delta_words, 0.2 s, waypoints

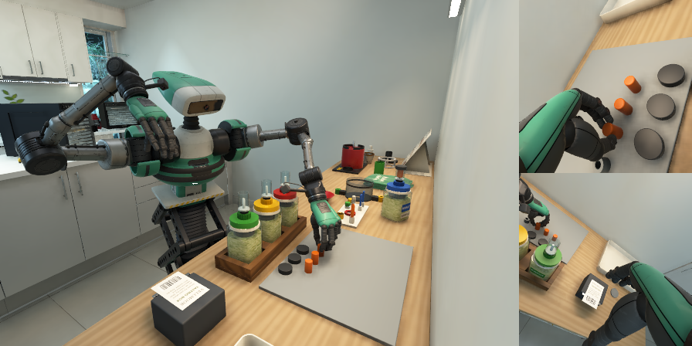R -259 125 672, -1 100 -1, 80 0 -60, 96, tips 15 -12 123, 21 106 124, 4 106 125, -13 107 122, -28 104 102. L 189 444 737, 1 100 0, -32 0 95, 16, tips 15 -32 124, 23 -63 125, 7 -63 125, -10 -40 64, -22 -39 58. Base. Camera 491, 0 27 96, 100 1 0

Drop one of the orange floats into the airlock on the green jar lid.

R right 0 L up 10 close 15t501493498i499503500m500503499r500500497l501500498 B500500500
